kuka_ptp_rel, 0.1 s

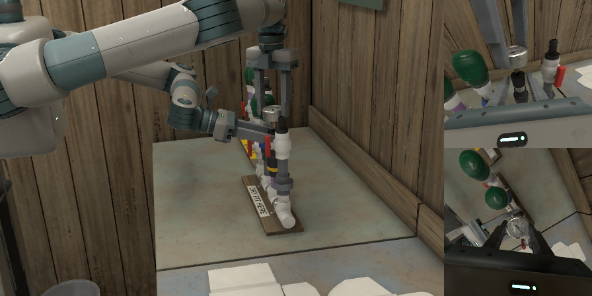R joints 105 10 -102 76 -74 84 -163, 670 4 290, 0 0 -100, 72 -69 0, 60. L joints 67 24 -94 121 -8 -87 90, 674 4 217, 94 -17 -29, -18 -98 1, 49. Torso joints 759. Base. Camera 375 -1248 682, 11 93 -36, 99 -14 -6

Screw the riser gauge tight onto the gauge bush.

R: PTP_REL {A1 -0.35, A2 0.02, A3 -0.14, A4 0.14, A5 -0.30, A6 -0.31, A7 0.11}
R: GRIP(49.9)
L: PTP_REL {A1 0.00, A2 0.03, A3 0.06, A4 0.01, A5 0.09, A6 0.05, A7 0.00}
L: GRIP(23.6)
